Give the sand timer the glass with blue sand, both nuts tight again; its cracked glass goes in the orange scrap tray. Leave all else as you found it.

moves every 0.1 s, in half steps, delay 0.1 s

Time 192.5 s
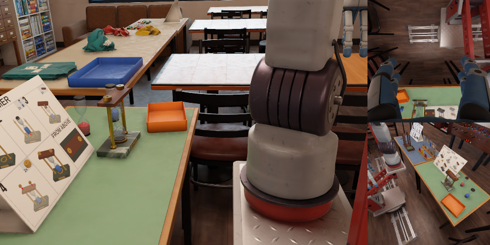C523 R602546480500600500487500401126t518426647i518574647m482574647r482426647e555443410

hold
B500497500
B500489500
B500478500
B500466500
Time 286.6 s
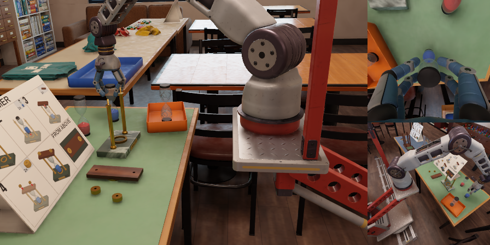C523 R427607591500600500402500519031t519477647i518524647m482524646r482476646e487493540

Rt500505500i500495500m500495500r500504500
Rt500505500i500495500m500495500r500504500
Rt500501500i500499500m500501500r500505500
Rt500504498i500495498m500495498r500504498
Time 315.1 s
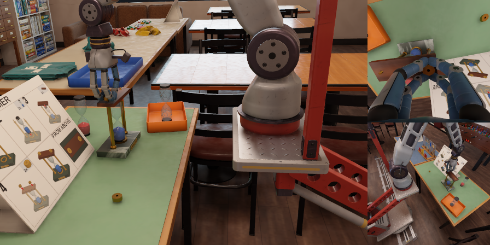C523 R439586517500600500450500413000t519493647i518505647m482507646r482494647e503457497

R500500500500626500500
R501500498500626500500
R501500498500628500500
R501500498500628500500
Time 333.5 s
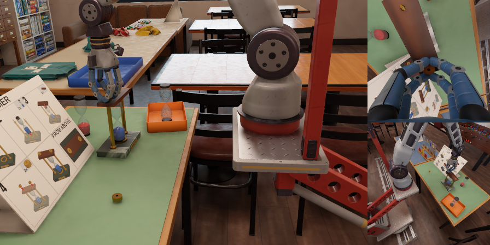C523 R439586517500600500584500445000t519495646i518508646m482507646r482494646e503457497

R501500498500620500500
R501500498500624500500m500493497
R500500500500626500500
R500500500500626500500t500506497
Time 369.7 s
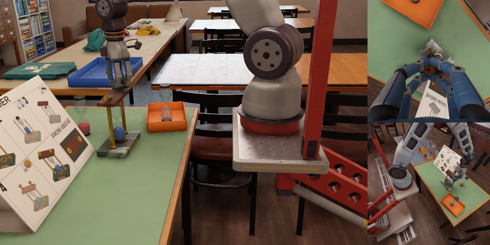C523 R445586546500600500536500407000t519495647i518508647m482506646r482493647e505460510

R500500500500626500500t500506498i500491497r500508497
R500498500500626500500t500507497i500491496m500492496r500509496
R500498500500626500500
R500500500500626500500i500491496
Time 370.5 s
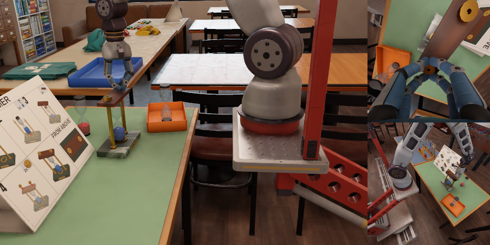C523 R445587546500600500401500485000t519495647i518508647m482506646r482494647e505460510

R500500500500626500500
R500500500500626500500
R500498500499626502500
R500498500499626502500
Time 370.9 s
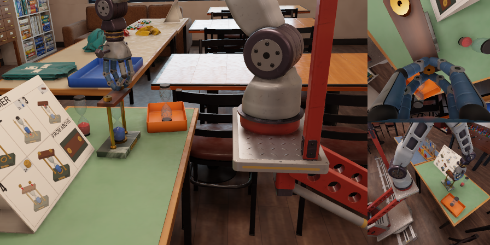C523 R445587546500600500426500568000t519495647i518508647m482506646r482494647e505460510

R500498500500626500500
R500498500500626500500
R500498500500626500500
R500500500500628500500
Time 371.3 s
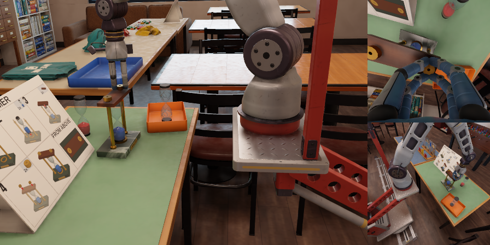C523 R445586546500600500507500600000t519497646i518506646m482506647r482494647e505460510

R500500500500626500500t499504498i500494498m500493497r500506497
R500500500500626500500t499505498
R500500500500626500500t499507497r500504498
R498500499500620500500i500493497m500491496
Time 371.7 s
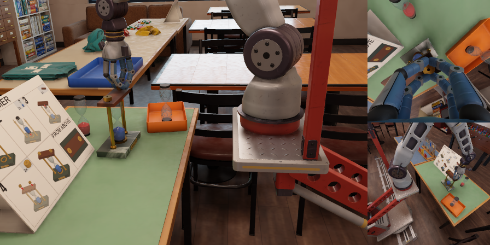C523 R445587546500600500582500557000t519496646i518504646m482508647r482499645e505460510

R500498500500578500500
hold
hold
hold
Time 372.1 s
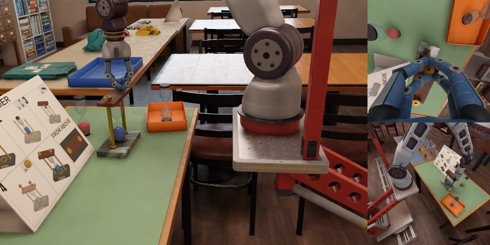C523 R445586546500600500599500516000t519493648i518504646m482510648r482499644e505460510

R500500500500490500500t499507497i500497498m500490496r500501500
R499502502500480500500t499498498i500505499m500499497r500492501
R499502502500480500500t500488499i500514501m500509499r500482502
R500502500500488500500t500485499i500516501m500512499r500480502
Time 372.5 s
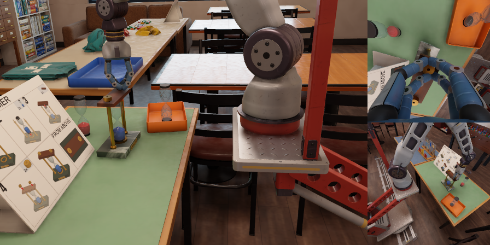C523 R445587546500600500597500525000t519492647i518507645m482511647r482498644e505460510

R498500499500494500500t500485500i500515501r500479502
R500498500t500493500i500507500r500488501
R500492500t500499500r500496500
R500482500t500499500i500503500m500503500r500498500
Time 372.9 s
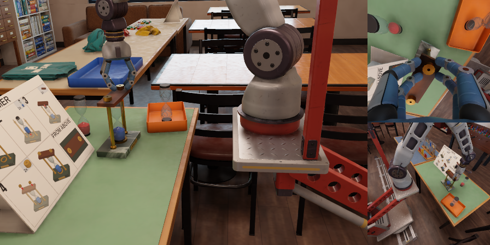C523 R445586546500600500596500529030t519477646i518522646m482522646r482476646e505460510

R500470500t500495500i500506500m500506500r500496500
R500458500t500492500i500509500m500509500r500492500
R508442496t500490500i500511500m500511500r500490500
R520426489t500489500i500511500m500512500r500489500
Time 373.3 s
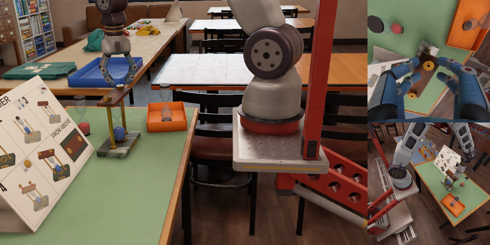C523 R445579546500600500596500529042t519471646i518529647m482528646r482471646e510456508

R540414477t500489500i500512500m500512500r500488500
R559412468t500489500i500512500m500512500r500488500
R572416459t500490500i500511500m500511500r500489500
R573428458t500493500
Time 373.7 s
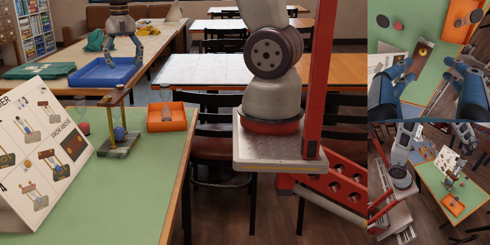C523 R454562540499600501596500529069t519457646i518542647m482542647r482458646e526448498

R562450463
R548474472
R526492484
R509498494
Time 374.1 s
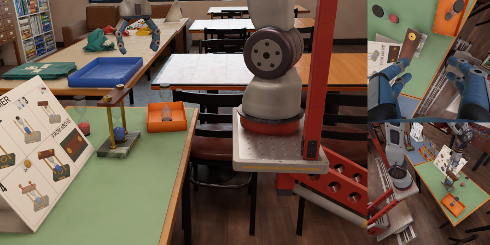C523 R466553533499600501596500529079t519452646i518547647m482548647r482453646e538444491

hold
hold
hold
hold
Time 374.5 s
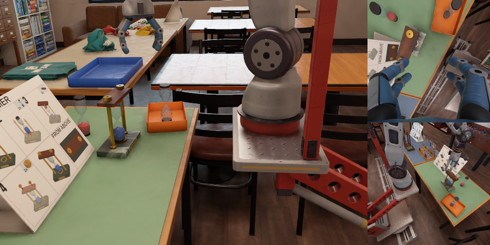C523 R466553533500600500596500529079t519452646i518547647m482548647r482453646e538444492

hold
hold
hold
hold
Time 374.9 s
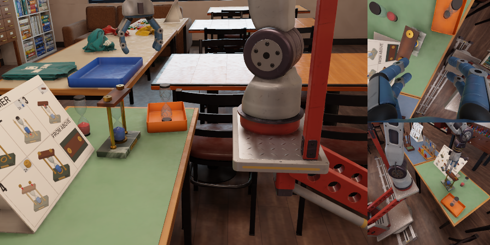C523 R466553533500600500596500529079t519452646i518547647m482548647r482453646e537444492

hold
hold
hold
hold
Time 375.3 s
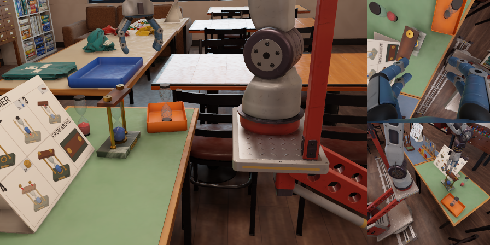C523 R466553533500600500596500529079t519452646i518547647m482548647r482453646e537444492

done
